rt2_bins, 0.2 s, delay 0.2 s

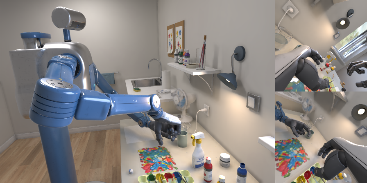R 575 -341 242, 0 2 -100, 86 51 1, 51, tips 21 30 177, 34 102 178, 9 102 178, -14 57 94, -30 55 84. L 629 -106 150, -5 -100 -3, -100 5 0, 74, tips 21 -19 177, 34 -114 178, 9 -114 178, -14 -57 94, -30 -56 85. Camera 363 -1207 754, 8 96 -26, 99 -10 -7

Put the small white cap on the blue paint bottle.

0 93 140 107 126 127 142 164 128 126 129 128 129 128 128 129 128 128 128 128 128 128 129 128 128 128 128 128 128 118 128 128 128 128 128 128 128 128 128 128 128 128 128 128 128
